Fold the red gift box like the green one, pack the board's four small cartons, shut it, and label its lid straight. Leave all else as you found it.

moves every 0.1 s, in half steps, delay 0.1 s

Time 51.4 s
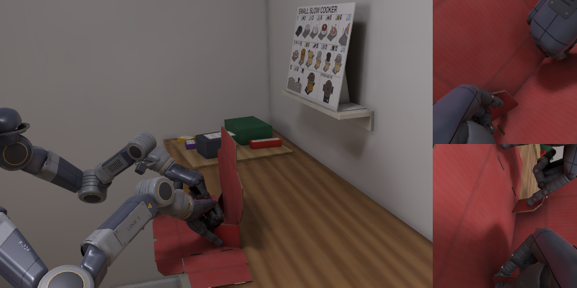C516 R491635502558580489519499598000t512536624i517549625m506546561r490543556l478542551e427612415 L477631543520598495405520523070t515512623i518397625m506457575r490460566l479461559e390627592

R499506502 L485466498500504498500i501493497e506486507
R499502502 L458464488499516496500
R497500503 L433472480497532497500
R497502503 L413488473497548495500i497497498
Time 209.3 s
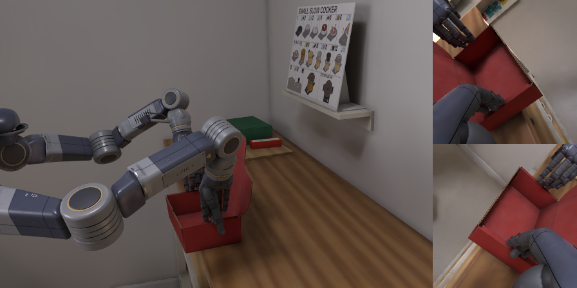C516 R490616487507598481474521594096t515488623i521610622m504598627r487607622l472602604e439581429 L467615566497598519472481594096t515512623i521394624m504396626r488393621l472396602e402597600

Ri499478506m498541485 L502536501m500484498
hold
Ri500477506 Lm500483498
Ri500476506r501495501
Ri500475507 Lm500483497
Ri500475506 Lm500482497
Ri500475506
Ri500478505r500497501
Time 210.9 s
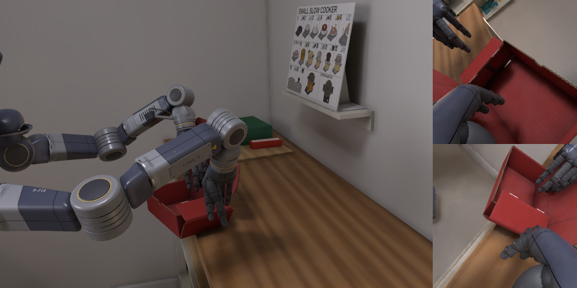C516 R491613491506597478472523593096t515488623i521586629m503637613r488604623l472602603e440578433 L469613564493597522472477593096t515512623i521394624m504379623r488393621l472396602e404594598

R485548522504498499500i500516496m501477510 L499548473497500497500m500511502e495528497
R495568512502500501500i500511497m501481506r500501500 L503568487498500499500
R500568506 L503570495m500502500
R498550500496500499500 L498550500502500501500
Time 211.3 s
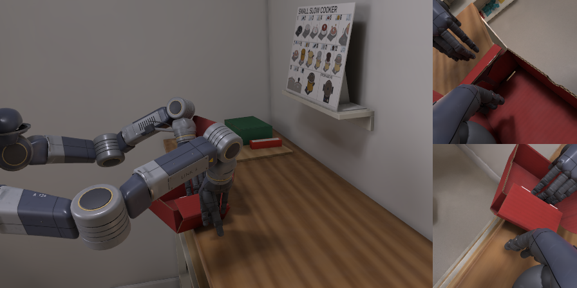C516 R489623495505598480472520594096t515488623i521604625m504610625r488607622l472603603e440583433 L469623559494598520472479594096t515512623i521394624m504393625r488393621l472396602e404599597

R498524492488500495500 L495522505511500503500m500501500
R499504488482500494500i500501500 L492502510520500505500
R502494483478500493500 L491494515524500506500
R504494476480500493500 L491496523520500505500
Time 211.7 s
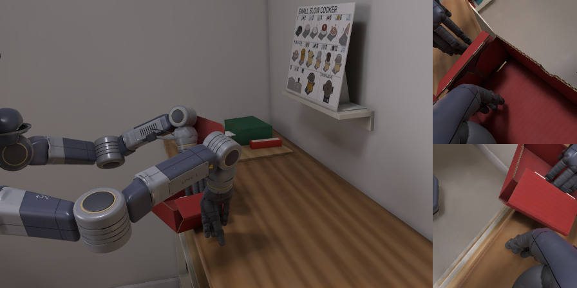C516 R489628493508595471472531591096t515488623i521605624m504607625r488607622l472603603e440585434 L469627561491595530473468591096t515512623i521394624m504394625r488393621l472396602e404601596

R509502469484500496500e500484500 L489504530514500505500
R507510471491500498500 L490510525509500502500
R502516483 L494516516
R498518492 L496518507
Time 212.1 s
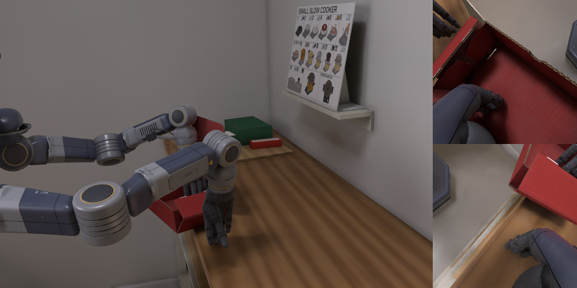C516 R491629487511592461473540588096t515488623i521604625m504607625r488607622l472603603e440582434 L467629567489591539474459587096t515512623i521394624m504394625r488393621l472396602e404598597

R500518498 L496518501
R500514500 L498518500
R500514498
R496508509 L502512493m501497501
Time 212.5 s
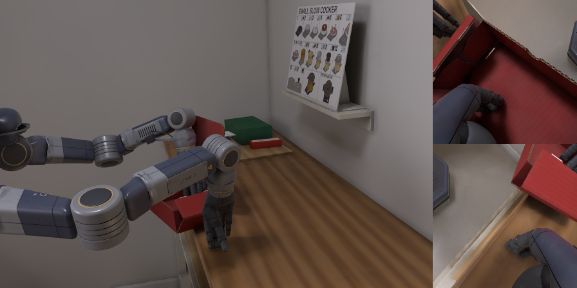C516 R491630487512592463473539588096t515488623i521604625m504605625r488607622l472603603e440583433 L467630566490592538473461588096t515512623i521394624m504396625r488393621l472396602e403600597

R492500525m500503501 L506504476
R489492536 L510496465m500494500
R487486536m499507500 L509488463m500490499e521482478
R489486523 L504488474m500491499e515482486
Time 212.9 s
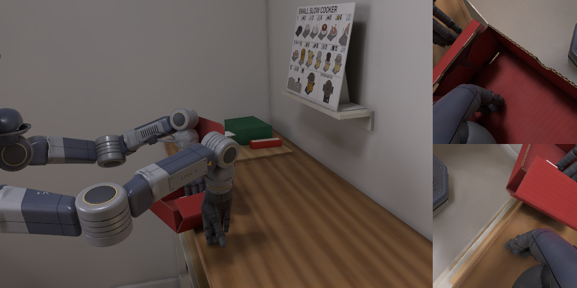C516 R489629493511592462473540588096t515488623i521604625m504607626r488607622l472603603e441583437 L469629561489591539474460588096t515512623i521394624m504394626r488393621l472396602e406598594

R492490508m500500499 L499492488m500497500
Rm500498500 Lm500502500
R498500500
Rm500499500 Lm500503500
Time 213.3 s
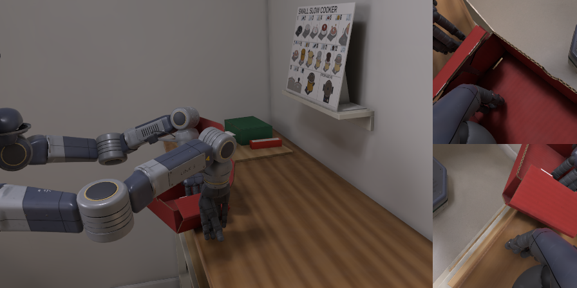C516 R489628494511592461473540588096t515488623i521604625m504607625r488607622l472603603e441582438 L469628559489591539474459587096t515512623i521394624m504392625r488393621l472396602e407597593

hold
hold
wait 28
R476480576502480500500 L439482559498480499500
R457464654504462501500e502476628 L377464618493460498500
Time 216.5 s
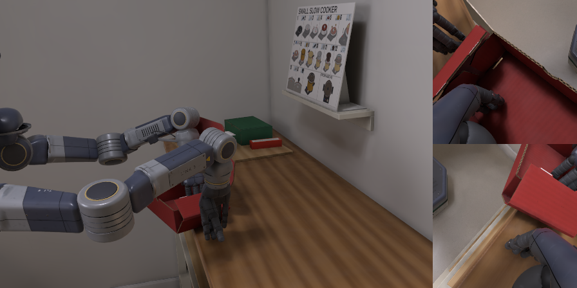C516 R489628495511592461473540588096t515488623i521604625m504606625r488607622l472603603e441582438 L469628559489591539474459588096t515512623i521394624m504394625r488393621l472396602e407597593

R450450668507460502500e492464645 L367454633491460496500e379526601
R471440590512478505500 L417442585488476495500e420486566
R500438508514494507500 L467436533486492495500e460456539
R518452464515500509500 L488446511488500495500e469452531
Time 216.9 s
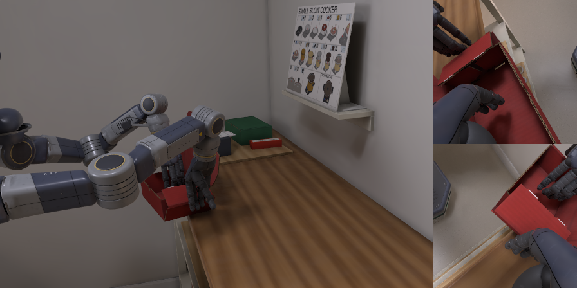C516 R481618524517594470452535581096t515488623i521604625m504606625r488607622l472603603e440576461 L446619582484594529452467581096t515512623i521394624m504394625r488393621l472396602e386601612

R517470463512500507500 L487466516490500494500e467470525
R512488474 L482488525e470488518
R506506484 L484508525e476494512
R501524489500500500500 L491526513e476492512
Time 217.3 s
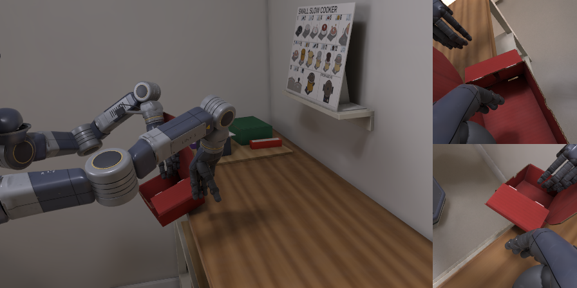C516 R485612517513597478450526583096t515488623i521604625m504606625r488607622l472603603e441573458 L444612586487597522451474583096t515512623i521394624m504394625r488393621l472396602e377594619

R500540492 L496536501e482496509
R500546494 L499542496e486512503
R499542496 L499540496
R496524499 L498524499
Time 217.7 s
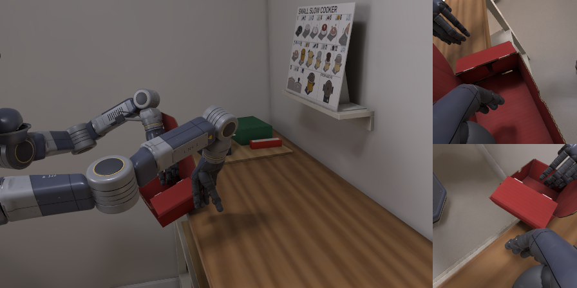C516 R486619516513597478450526583096t515488623i521604625m504606625r488607622l472603603e441577456 L443619587487597522451474583096t515512623i521394624m504394625r488393621l472396602e374595620

hold
hold
hold
R499498496 L499498496
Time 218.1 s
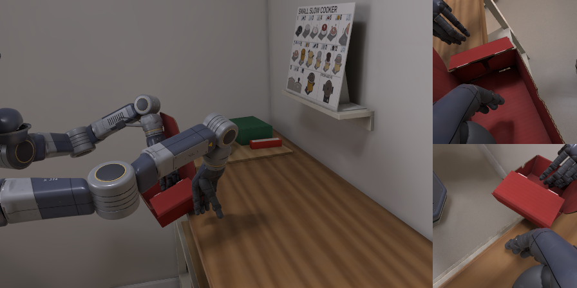C516 R485622516513597478450526583096t515488623i521604625m504606625r488607622l472603603e441579456 L443622587487597522451474583096t515512623i521394624m504394625r488393621l472396602e373597620

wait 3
R497498497
hold
R497498497
R497498497
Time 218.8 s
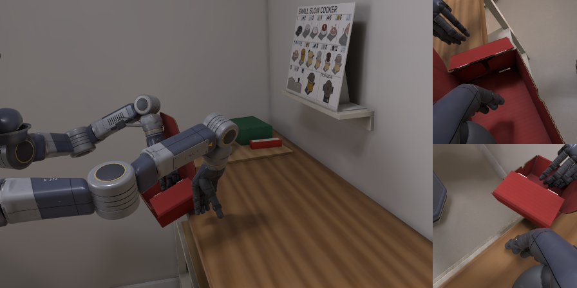C516 R486622516513597478450526583096t515488623i521604625m504606625r488607622l472603603e441579456 L443622587487597522451474583096t515512623i521394624m504394625r488393621l472396602e373597620

hold
hold
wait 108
R477482489509522502500t500505501i500494501m500494500r500494500l500495503
R453466479518544506500t500511501i500488501m500488500r500488500l500490505
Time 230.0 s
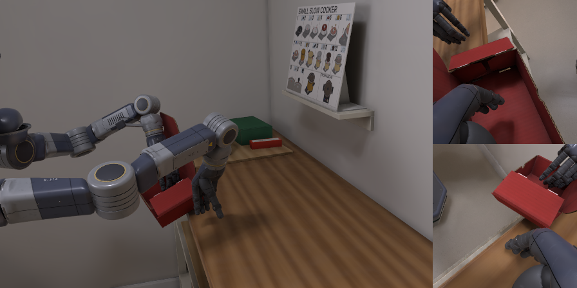C516 R485622516512597478452525584096t515488623i521604625m504606625r488606622l472603603e441579455 L443622587487597522451474583096t515512623i521394624m504394625r488393621l472396602e373597620

R440458474522556507500t500515501m500488500r500489500l500490505
R429456479524560506500t500513500i500494498m500488500r500489500l500489503e480522381
R417460492527560501500t500512500i500493499m500488500r500489500l500489502
R407470507526558497500t500513500i500490500m500488500r500489500l500487501
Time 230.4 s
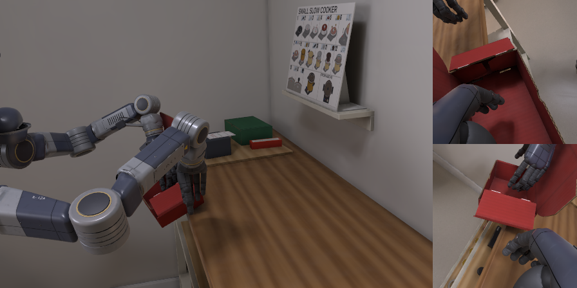C516 R469612512503600495497505600068t515506624i521590625m504588625r488589622l472586609e438585425 L443622587487597522451474583096t515512623i521394624m504394625r488393621l472396602e373596620

R401476517526556497500t500513500i500488500m500488500r500489500l500489500e471512427
R396478520528556495500t500511500i500489500m500488500r500488500l500496500
R397482524527556493500t500502500i500494500m500495500r500495500l500497500
R403484533525554494500t500502500i500495500m500496500r500495500
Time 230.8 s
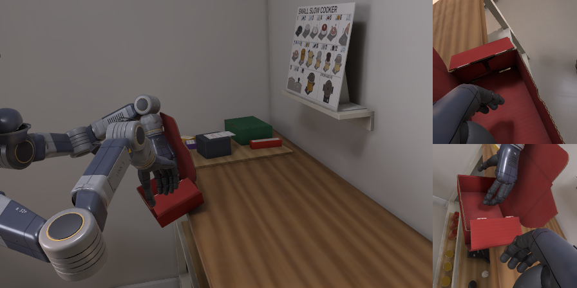C516 R450608517508599511534487593042t515519624i521577625m504575625r488577622l472577609e433586414 L443622587487597522451474583096t515512623i521394624m504394625r488393621l472396602e373597620

R419492547519550493500i500499500m500499500
R441502567515548492500t501509498i500495499m500497499
R459508583510546491500t500502500i500498500m500499500
R469510590508542490500t500507499i500495500m500497500e527464669
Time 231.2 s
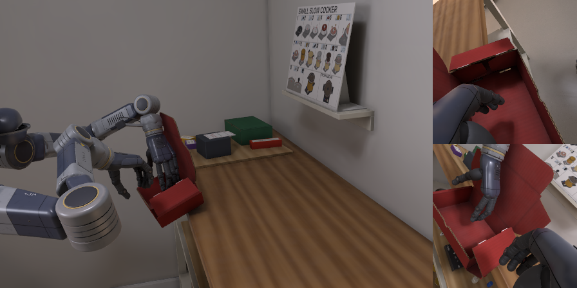C516 R435607529520596519563473572034t515523624i521573625m504573625r488574622l472575610e438579424 L443622587487597522451474583096t515512623i521394624m504394625r488393621l472396602e373597620

R472512594505542488500t499497501i500500501m500500501e508470676
R470512594505542488500e487482675
R471514590505538488500m500501500e467494661
R476518583505534488500e455506639
